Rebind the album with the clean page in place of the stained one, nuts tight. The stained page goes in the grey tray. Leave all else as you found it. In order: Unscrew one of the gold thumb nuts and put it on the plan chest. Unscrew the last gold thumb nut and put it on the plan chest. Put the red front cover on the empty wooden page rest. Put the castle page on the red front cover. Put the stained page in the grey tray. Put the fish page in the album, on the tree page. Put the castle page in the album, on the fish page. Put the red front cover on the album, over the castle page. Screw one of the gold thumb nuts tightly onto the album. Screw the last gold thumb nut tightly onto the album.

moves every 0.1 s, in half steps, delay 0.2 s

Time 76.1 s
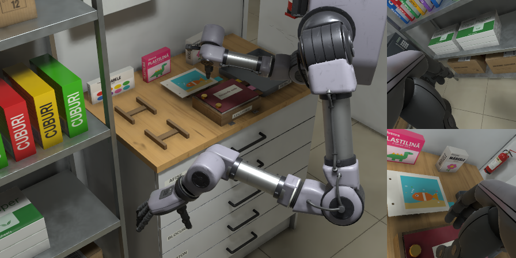C536 R514763703499600500519500598033t515522624i523570626m505570625r489540566l473538560e586727650 L484759511500600500598500481096t515512623i526395624m505394625r484394622l460398603e586720488

Rt500501500i500499500m500499500r500501500l500500499
Rt500503500i500498500m500498500
R500500502500500500500t499495501i500503500m500503501r500500501l500500501
Ri500502500
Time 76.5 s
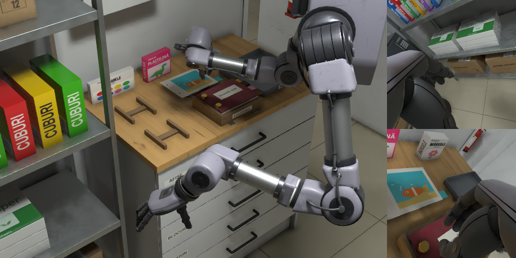C536 R512763701500600500535499594023t516529623i522566625m505567624r489541565l473538559e579727647 L484759511500600500598500481096t515512623i526395624m505394625r484394622l460398603e586720488

R500504500498506500500t500497501
R500528502498540500500
R498552502500576500500
R496562503500594500500
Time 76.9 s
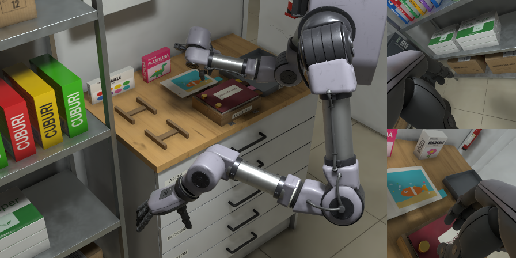C536 R513766701500600499546501589029t515525624i522568625m505569625r489541566l473538559e576726648 L484759511500600500598500481096t515512623i526395624m505394625r484394622l460398603e586720488

R498558502500590500500
R502534502502556500500
hold
hold
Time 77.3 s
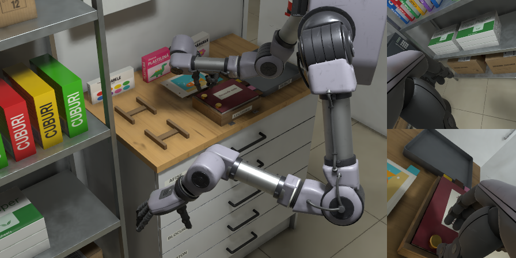C536 R512777702500600500588500548029t515525625i522568625m505569625r489541566l473538559e562721652 L484759511500600500598500481096t515512623i526395624m505394625r484394622l460398603e586720488

R498500500500500500500
hold
R500500500
R502502500500502500500
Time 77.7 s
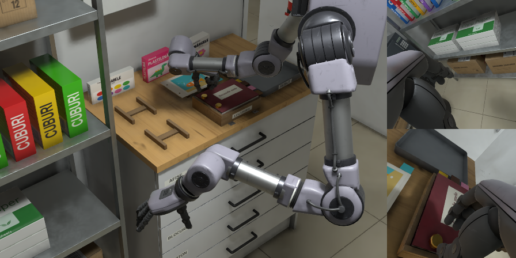C536 R512777701500600500588500547029t515525625i522568625m505569625r489541566l473538559e562721652 L484759511500600500598500481096t515512623i526395624m505394625r484394622l460398603e586720488

R500516500500510500500
R498528502500520500500
R498530502500522500500
R500526500500518500500
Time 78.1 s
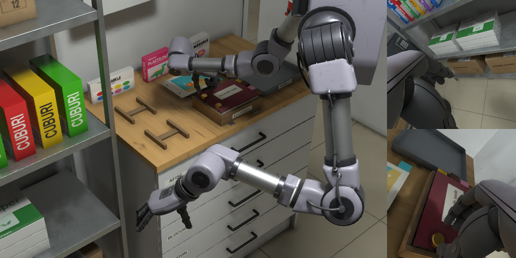C536 R512780701500600500591500542029t515525625i522568625m505569625r489541566l473538559e561720652 L484759511500600500598500481096t515512623i526395624m505394625r484394622l460398603e586720488

R500522500500516500500
R500518500500512500500
R500510500500506500500
hold
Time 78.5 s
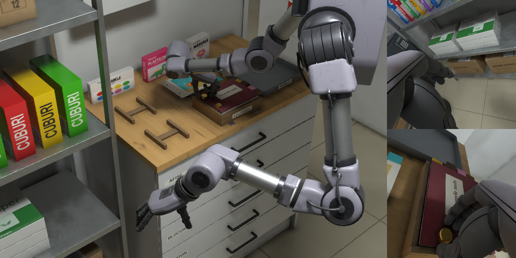C536 R512786702500600501596500528029t515525625i522568625m505569625r489541566l473538559e555717654 L484759511500600500598500481096t515512623i526395624m505394625r484394622l460398603e586720488

hold
R500500500t500503500m500499501
Rt500506499i500496500m500496500
R500498500t500506500m500495500
Rt500505500i500496500m500495500
